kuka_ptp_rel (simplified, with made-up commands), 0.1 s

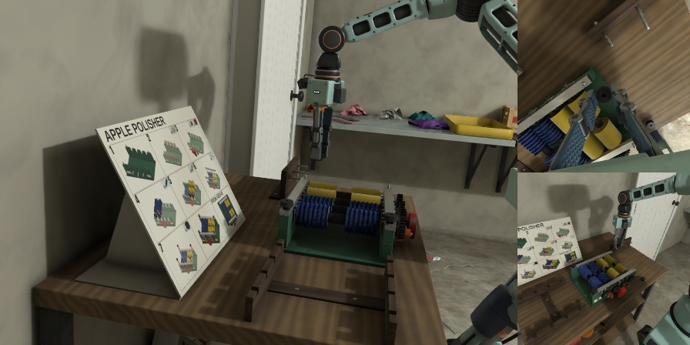R joints 49 45 51 88 -37 65 -148, 553 -154 160, 0 0 -100, -38 -92 0, 26. Torso joints 367. Base. Camera 473 1152 400, 17 -96 -23, -98 -20 7

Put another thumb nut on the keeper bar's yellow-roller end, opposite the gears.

PTP_REL {A1 -1.25, A2 1.61, A3 0.62, A4 -1.08, A5 -1.50, A6 0.52, A7 -4.91}
GRIP(16.2)
